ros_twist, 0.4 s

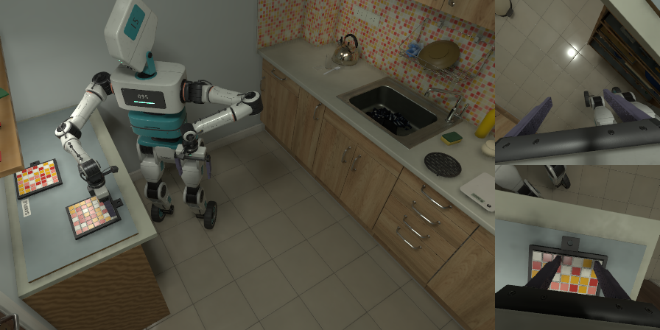R 548 -82 45, 0 0 -100, 75 66 0, 82. L 340 270 106, 0 0 -100, 0 -100 0, 128. Base. Camera 1350 669 1256, -69 -10 -72, -15 99 1

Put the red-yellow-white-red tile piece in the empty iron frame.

right_twist: {linear: {x: -0.025, y: -0.014, z: 0.116}, angular: {x: 0.00, y: 0.00, z: 0.00}}
right_gripper: {position: 0.082}
left_twist: {linear: {x: 0.000, y: 0.000, z: 0.000}, angular: {x: 0.00, y: 0.00, z: 0.00}}
left_gripper: {position: 0.128}
cmd_vel: {linear: {x: 0.000, y: 0.000}, angular: {z: 0.000}}
